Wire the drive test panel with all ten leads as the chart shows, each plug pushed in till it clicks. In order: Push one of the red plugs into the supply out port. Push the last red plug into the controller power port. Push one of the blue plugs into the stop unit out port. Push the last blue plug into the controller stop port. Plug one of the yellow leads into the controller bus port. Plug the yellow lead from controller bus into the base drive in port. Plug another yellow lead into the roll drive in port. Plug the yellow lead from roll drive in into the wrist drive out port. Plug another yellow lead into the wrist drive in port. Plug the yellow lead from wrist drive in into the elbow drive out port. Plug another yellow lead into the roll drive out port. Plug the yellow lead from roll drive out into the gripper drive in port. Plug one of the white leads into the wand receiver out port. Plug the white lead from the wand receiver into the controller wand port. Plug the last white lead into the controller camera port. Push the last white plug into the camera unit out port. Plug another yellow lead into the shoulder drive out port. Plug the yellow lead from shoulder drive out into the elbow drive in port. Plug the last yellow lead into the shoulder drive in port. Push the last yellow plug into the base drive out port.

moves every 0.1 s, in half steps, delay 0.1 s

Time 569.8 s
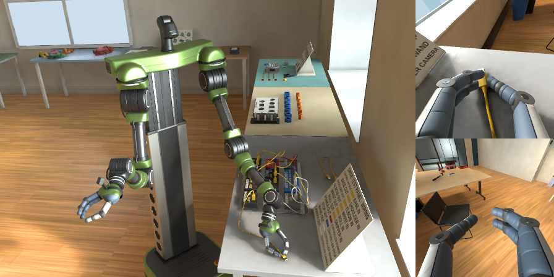C526 R381698520434534433427492568024t500479646i512520647m488520647e407730637 L562782555532556424407533485006t500511644i512491644m488485646e523715673

Li500502500
hold
Li500502500
Lt500493497m500512496
hold
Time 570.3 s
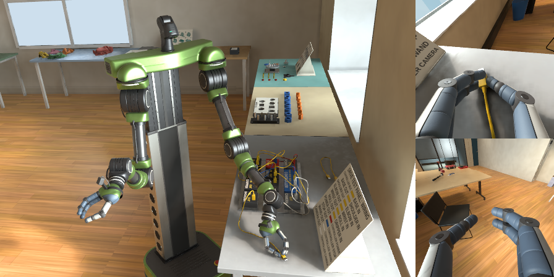C526 R381698520434534433427492568024t500479646i512520647m488520647e407730637 L562782555532556424407533485004t500511643i512494644m488485646e523715673

Lt500490496i500503499m500515495
L499492503t500482491i500509495m500521491
L499482503t500481490i500510495m500523490
L501464502t500481490i500509496m500525489
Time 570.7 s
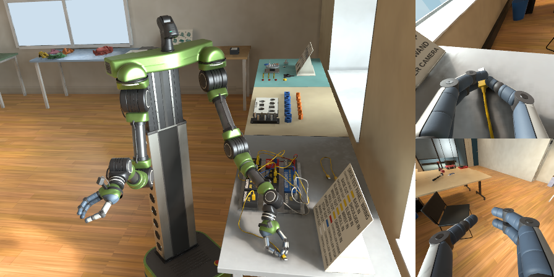C526 R381698520434534433427492568024t500479646i512520647m488520647e407730637 L562782555532556424407533485000t500509643i512499641m488484647e523715673

L502444504m500526488
L502424510503496501500t500482491i500506497m500527487
L500414522505490502500m500528487
L502414540511480506500
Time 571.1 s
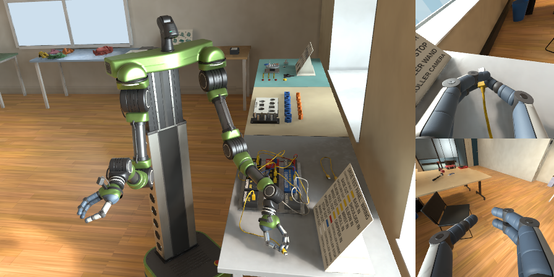C526 R381698520434534433427492568024t500479646i512520647m488520647e407730637 L562774556533557424407533484000t500508642i512501641m488484647e522717676

L503424559517470510500
L505440578524458516500
L505458595530450520500
L507470605532444524500
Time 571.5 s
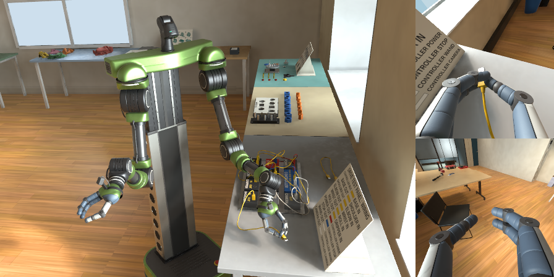C526 R381698520434534433427492568024t500479646i512520647m488520647e407730637 L562763565540566436409529472000t500508642i512501641m488484647e518721682

L510476611530440526500m500529486
L510476613528438530500
L511478615527438532500
L512478616525440535500
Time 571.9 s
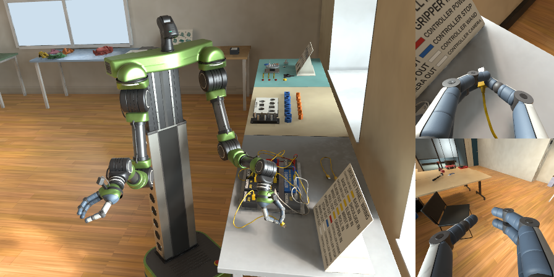C526 R381698520434534433427492568024t500479646i512520647m488520647e407730637 L564759582546580462417523449000t500508642i512501641m488484647e515725688

L512478616522440536500
L512480616519440540500
L514480618517440541500
L514480618513440542500
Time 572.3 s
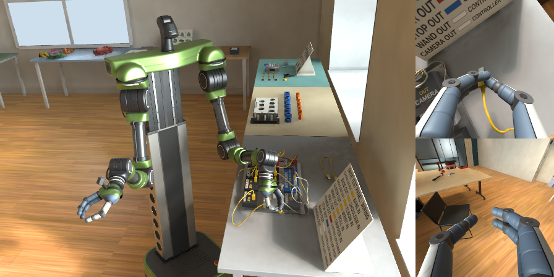C526 R381698520434534433427492568024t500479646i512520647m488520647e407730637 L565756601537592485434515427000t500508642i512501641m488484647e514726693

L515480619511440541500
L513482620506440541500
L514482622503440542500t500483492m500530485
L512482623498440542500
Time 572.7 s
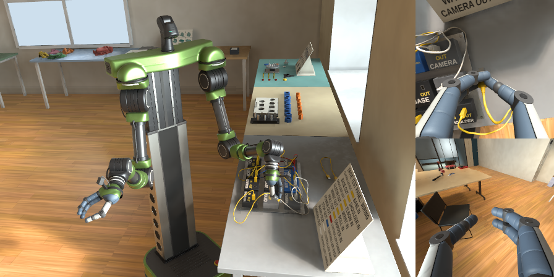C526 R381698520434534433427492568024t500479646i512520647m488520647e407730637 L567753619518598499458507409000t500508642i512501641m488484647e515728699

L512480623496440543500
L511482625494440542500
L511482625489440541500
L511482625486440538500
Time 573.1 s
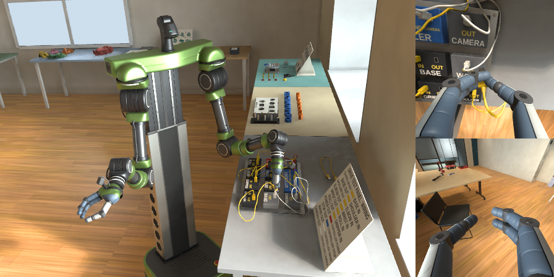C526 R381698520434534433427492568024t500479646i512520647m488520647e407730637 L569750639495600498489498401000t500508643i512501641m488484647e514730708

L509482626483440537500
L508484627480440534500
L508484627477442533500
L506484628474442530500
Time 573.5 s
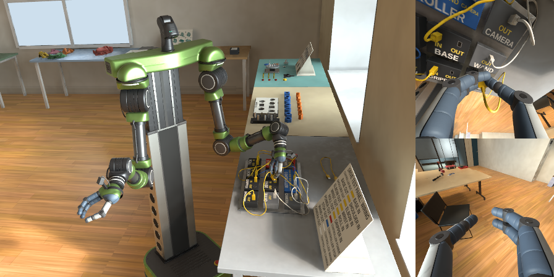C526 R381698520434534433427492568024t500479646i512520647m488520647e407730637 L570748658478596484523489403000t500508643i512501641m488484647e509732717

L505484626471442529500
L503486616472446527500i500506497m500530484
L501488601474452522500
L501490580480462515500
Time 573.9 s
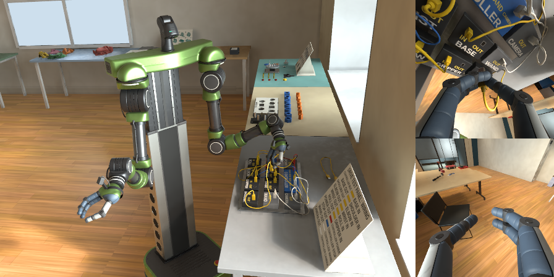C526 R381698520434534433427492568024t500479646i512520647m488520647e407730637 L571745676471588461554481418000t500508643i512501641m488484647e499733722

L500492556487474510500
L499496535492484506500
hold
hold
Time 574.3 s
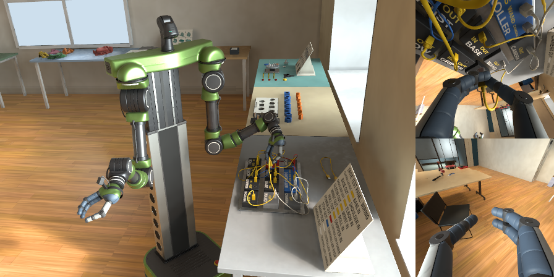C526 R381698520434534433427492568024t500479646i512520647m488520647e407730637 L571744685473582450566478428000t500508643i512501641m488484647e494733722

hold
hold
Lt500483492m500531483
hold
B499499505
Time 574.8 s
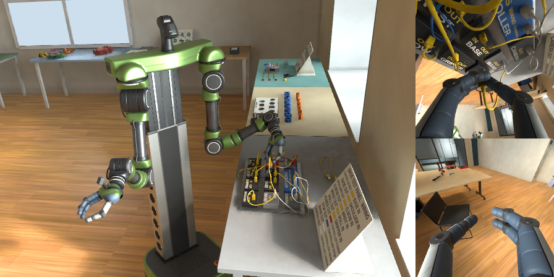C526 R381698520434534433427492568024t500479646i512520647m488520647e407730637 L571744685473582450567478429000t500508643i512501641m488484647e493733722

B494495518
B488489536
B483483552
B481481561
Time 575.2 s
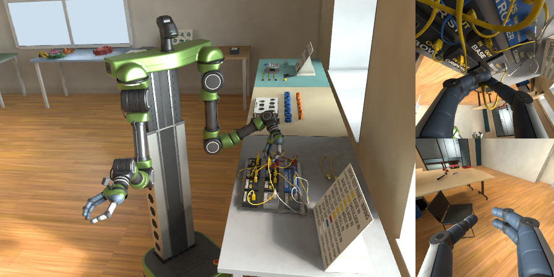C526 R388698518437534430424492564024t500479646i512520647m488520647e408730636 L569744692475582449570479432000t500509643i512502641m488485647e490733725

B481481562
B483483555
B487487541
B493493522
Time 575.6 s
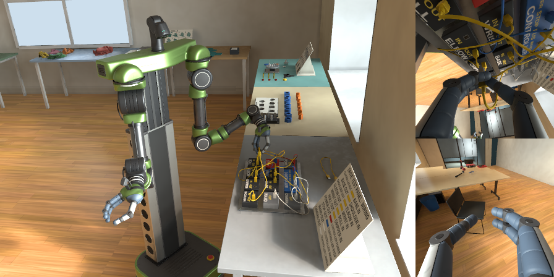C526 R409697513450534420414492550024t500479646i512520647m488520647e410730633 L558744716485582445581478445000t500509643i512502641m488485647e475733735

hold
hold
hold
hold
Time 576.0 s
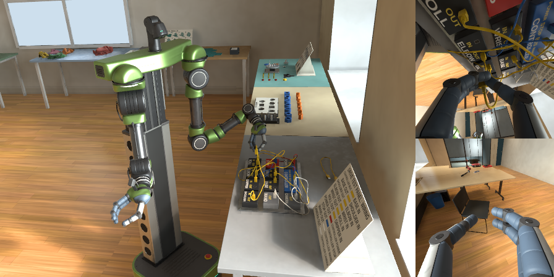C526 R414698512453534419412492547024t500479646i512520647m488520647e410730632 L556744720487582444583478448000t500509643i512502641m488485647e471733736

hold
hold
hold
hold
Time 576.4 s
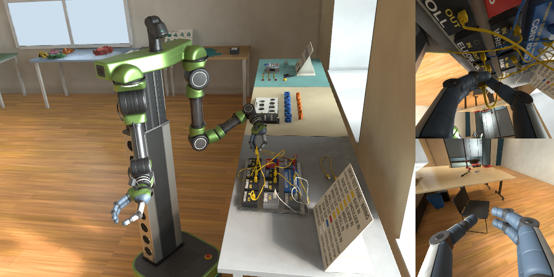C526 R414698512453534419412492547024t500479646i512520647m488520647e410730632 L556744720487582444583478448000t500509643i512502641m488485647e471733736

hold
L499510503
L497524503t500483493m500531483
L497548503
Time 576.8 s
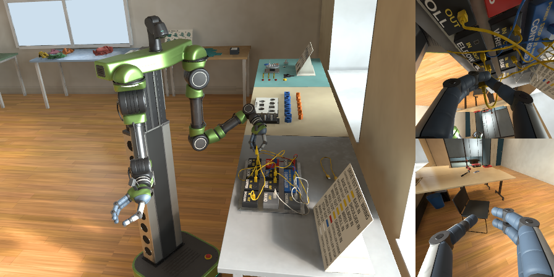C526 R414698512453534419412492547024t500479646i512520647m488520647e410730632 L556744720487582445583478448000t500509643i512502641m488485647e471733736

L497568503
L499582503t500482491i500506497m500532482
L499586503
L499574503
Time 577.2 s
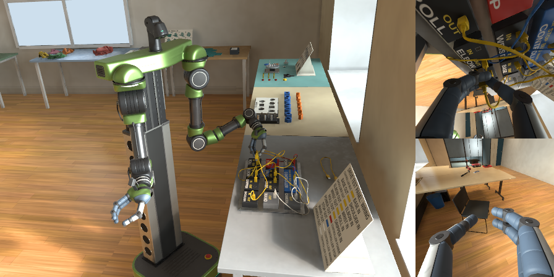C526 R414698512453534419412492547024t500479646i512520647m488520647e410730632 L556753721487582444583478448000t500509644i512502640m488485646e469732735

L496556502
L498532501
L498516501
hold
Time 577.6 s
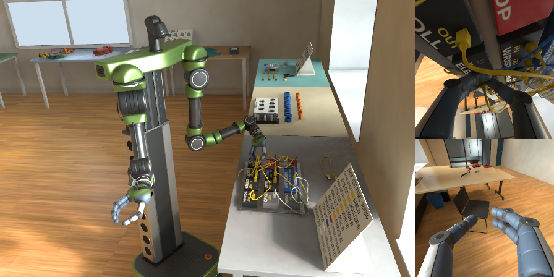C526 R414698512453534419412492547024t500479646i512520647m488520647e410730632 L555763721487582444583478448000t500509644i512503641m488485646e467732735

hold
hold
hold
hold
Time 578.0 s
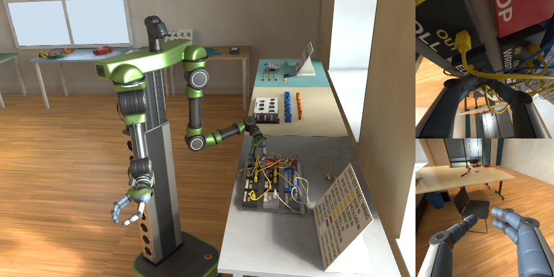C526 R414698512453534419412492547024t500479646i512520647m488520647e410730632 L555764721487582444583478448000t500509644i512503641m488485646e467732735

hold
L502504506501500497500
L503508507503502497500
L506512510
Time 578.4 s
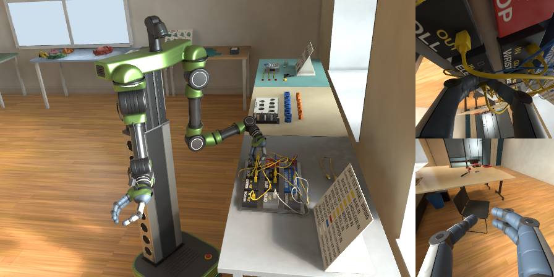C526 R414698512453534419412492547024t500479646i512520647m488520647e410730632 L556764721487582445583478448000t500509644i512503641m488485646e467732735

L506512510503502497500
L502510506
L500510500
L496508495
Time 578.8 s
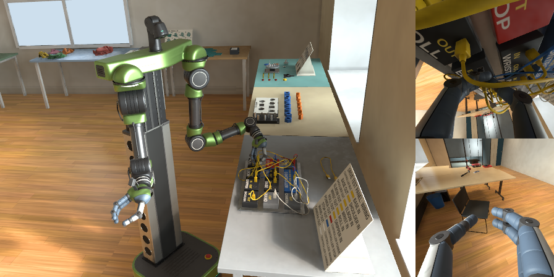C526 R414698512453534419412492547024t500479646i512520647m488520647e410730632 L557766722488583446582477447000t500509644i512503641m488485646e467732735

L494508492
L494506492
L495506493
L497504497
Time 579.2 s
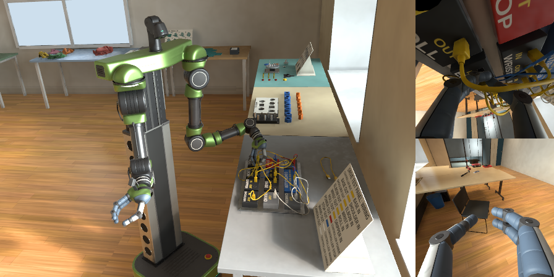C526 R414698512453534419412492547024t500479646i512520647m488520647e410730632 L556768721488583446582477447000t500509644i512503641m488485646e466732735

L498504501
L499504503
L499506503
hold
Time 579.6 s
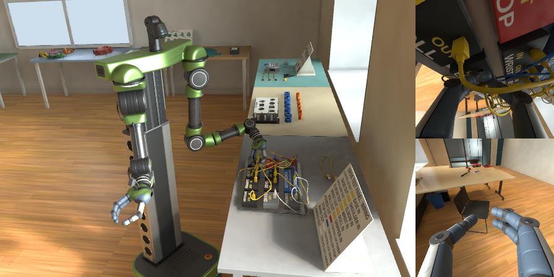C526 R414698512453534419412492547024t500479646i512520647m488520647e410730632 L556768720488583446582477447000t500509644i512503641m488485646e466732735

hold
hold
hold
L501512502
L500520500500502500500
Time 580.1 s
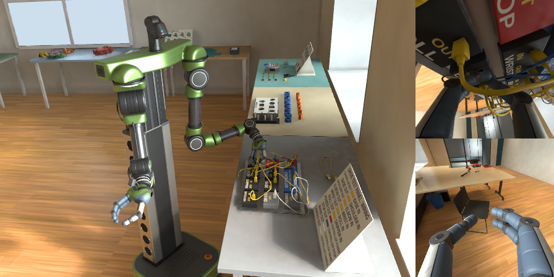C526 R414698512453534419412492547024t500479646i512520647m488520647e410730632 L556769720488583446582477447000t500509644i512503641m488485646e466732735

L498522501
L498520501
L498520501
L497522499
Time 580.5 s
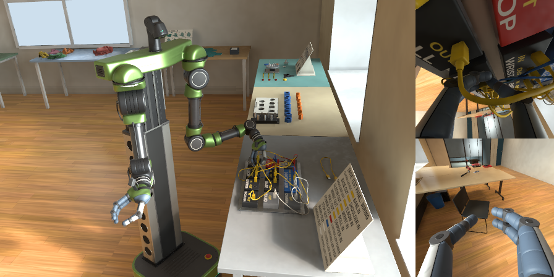C526 R414698512453534419412492547024t500479646i512520647m488520647e410730632 L556770721488583446581477447000t500510645i512503640m488486645e466732735

Lt500480490m500530484
hold
L498514501
L500516500
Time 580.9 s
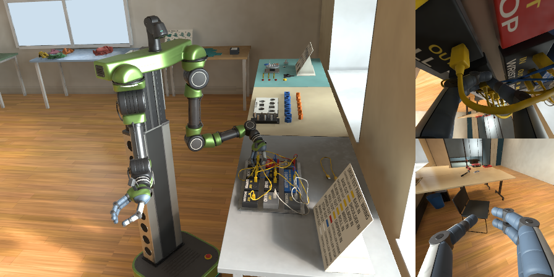C526 R414698512453534419412492547024t500479646i512520647m488520647e410730632 L556771721488583446581477447000t500510644i512503640m488486645e466732735

Lt500475485m500524491
hold
hold
L500502500t500488495i500503499m500513496
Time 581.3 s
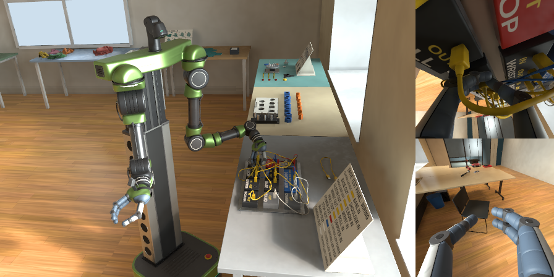C526 R414698512453534419412492547024t500479646i512520647m488520647e410730632 L556771720488583446581477446000t500509643i512503640m488485646e467732735

L498502501t500501501i500501500m500501500
Lt500502501i500498500m500500499
Lt500501500i500500499m500502499
L498496505t500501500i500498500m500501499
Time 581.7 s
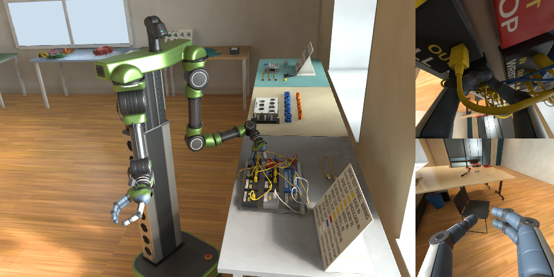C526 R414698512453534419412492547024t500479646i512520647m488520647e410730632 L556771720488583446581477446001t500511644i512503641m488483647e466732735

L500488511t500502499i500497500m500499499
L500476522t500509500i500485503m500493499
L504462531t500510501i500483505m500492500
L505444537t500508501i500484505m500495501
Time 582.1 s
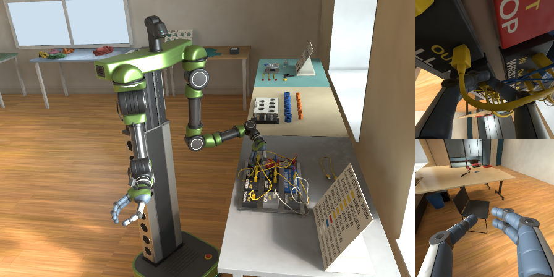C526 R414698512453534419412492547024t500479646i512520647m488520647e410730632 L556770721488583446581477446007t500514644i512498641m488482646e467732735

L505426539t500503501i500490503m500501501
L505402533i500494502
L503386523m500503500
L501380513
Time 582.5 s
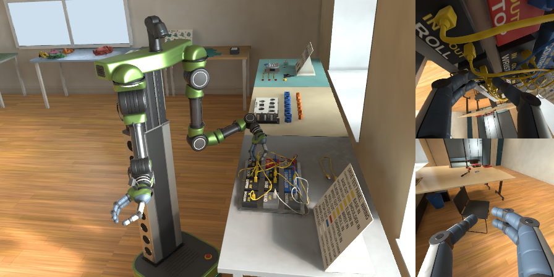C526 R414698512453534419412492547024t500479646i512520647m488520647e410730632 L557760727488583446581477447024t500521645i512482646m488478647e470733736

L499384507i500499500
L499404503
L498428501
L498458501
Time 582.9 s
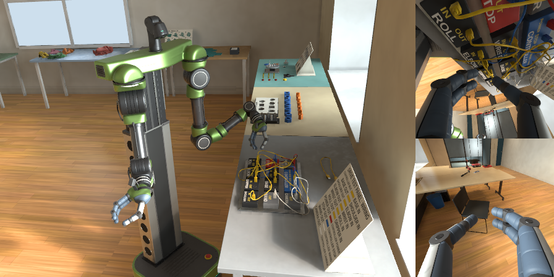C526 R414698512453534419412492547024t500479646i512520647m488520647e410730632 L557742729488584446581477447024t500521645i512481646m488480646e476733738

hold
hold
hold
hold
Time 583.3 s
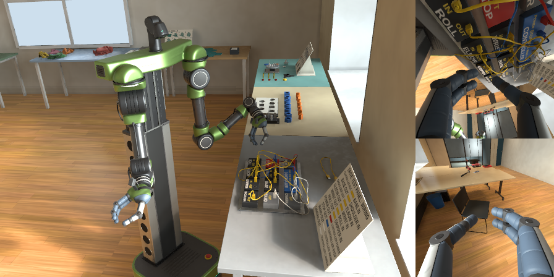C526 R414698512453534419412492547024t500479646i512520647m488520647e410730632 L557737728488584446581477446024t500521645i512480646m488480646e478733739

hold
B498504497
B496512492
B493521485
B490530479
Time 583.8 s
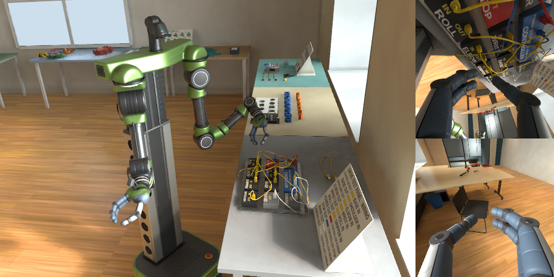C526 R412698514452535419413492548024t500479646i512520647m488520647e410730634 L558736728487584447580477445024t500521645i512480646m488480646e479733740

B486538474
B484546469
B483552464
B481558460
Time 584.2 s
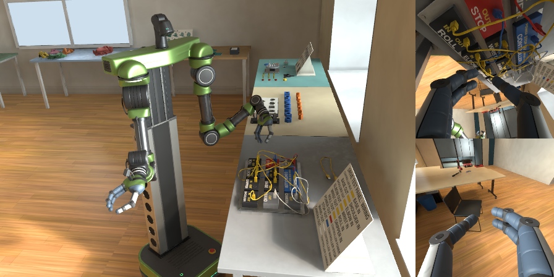C526 R403698533446534423417492555024t500479646i512520647m488520647e410730650 L566737735483583448576477439024t500521645i512480646m488480646e487733751

B480562457
B479565455
B478568453
B477570452
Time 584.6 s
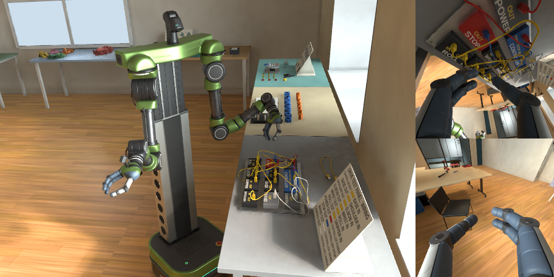C526 R392698562437534431424492565024t500479646i512520647m488520647e414730677 L579737742476583450568477430024t500521645i512480646m488480646e502733767

B477570452
B478568453
B479566454
B480563456
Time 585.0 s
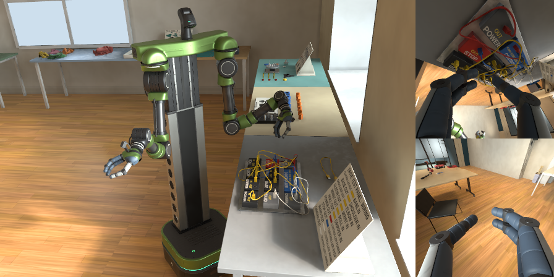C526 R385697597428534440434492575024t500479646i512520647m488520647e421730706 L594737749470583454557477421024t500521645i512480646m488480646e522733784

B481558460
B483552464
B485545469
B487538474
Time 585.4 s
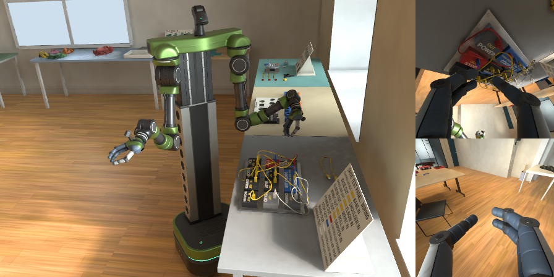C526 R382697624421534448443492582024t500479646i512520647m488520647e431730731 L608737752465583457548477415024t500521645i512480646m488480646e540733796

B489529479
B492521485
B496512491
hold
